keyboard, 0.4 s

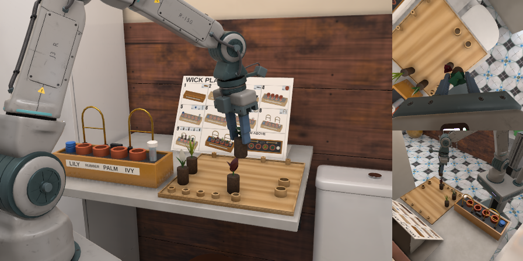R 104 252 892, 15 98 10, 56 -1 -83, 36. Camera 427, -1 25 97, 100 2 0

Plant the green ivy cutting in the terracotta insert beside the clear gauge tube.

> a81 r18 w45 x10
